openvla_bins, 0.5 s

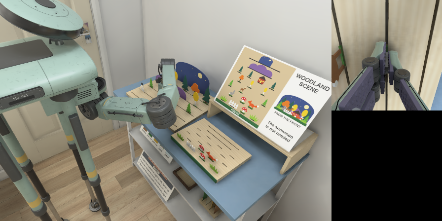R 6 -30 1269, -2 77 64, -75 41 -51, 2. Base. Camera 824, 1 -77 -63

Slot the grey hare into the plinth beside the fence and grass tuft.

128 105 109 128 128 128 0 128 128 128
